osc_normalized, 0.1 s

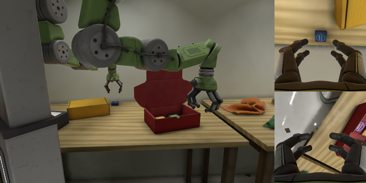R 478 -299 150, -9 1 -100, 17 99 0, 45, tips 18 -31 131, 18 30 131, -18 31 130, -18 -31 130. L 578 415 124, 20 18 -96, -69 73 0, 65, tips 18 41 146, 18 -40 146, -18 -40 146, -18 41 147. Base. Camera -217 -563 402, 71 66 -23, 68 -74 -3

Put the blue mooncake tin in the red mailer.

[0.000, 0.000, 0.000, 0.000, 0.000, 0.000, 0.28, 0.000, 0.000, 0.000, 0.000, 0.000, 0.000, 0.000, 0.000, 0.000, 0.000, 0.000, 0.000, 0.024, 0.035, -0.116, 0.005, -0.002, -0.007, -0.04, 0.000, 0.000, 0.000, 0.000, 0.000, 0.000, 0.000, 0.000, 0.000, 0.000, 0.000, 0.000, 0.000, 0.000, 0.000]
